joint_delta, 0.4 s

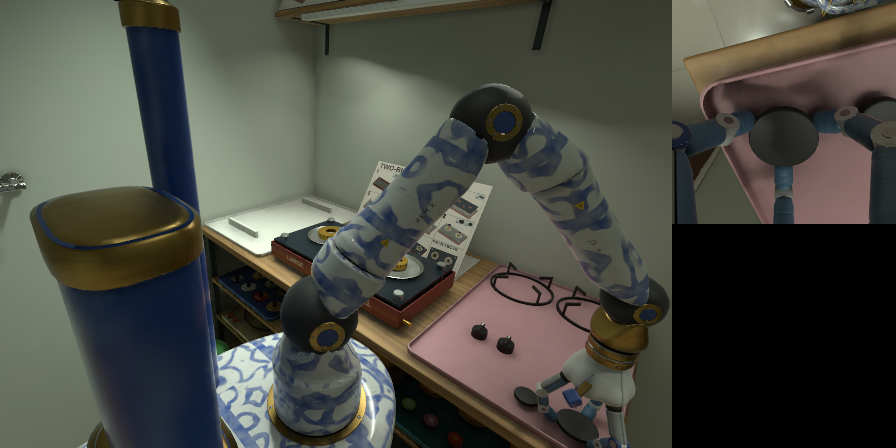R joints 31 32 -18 110 14 41 -105, 364 -315 13, 0 0 -100, 68 74 -1, 55, tips 0 -36 141, 31 18 141, -30 17 141. Torso joints 479. Base. Camera -220 -291 527, 67 64 -38, 70 -71 4

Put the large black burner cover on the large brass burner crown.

R494485494501492510507485t500507498i490494497m508496497 B500500500
